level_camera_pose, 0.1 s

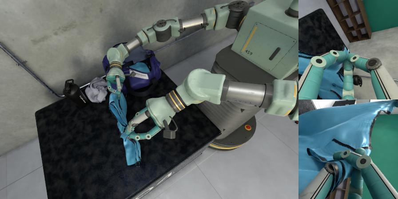R -211 543 375, 4 24 -97, -51 -83 -22, 29, tips 0 16 137, 0 -21 136, 30 4 127. L -95 412 158, -84 42 -33, -34 -90 -28, 0, tips 0 5 147, 11 -6 147, -6 -3 147. Camera 834, -7 83 55, 100 9 0
R447636344504524403449417478029t500500500i500500500m500500500 L476603290416542467466410472000t500500500i500500500m500500500

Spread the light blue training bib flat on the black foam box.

R456641347514528405453417469046t500510490i470504478m499480492 L487609293421551465458415470020t500479487i474514482m525514479
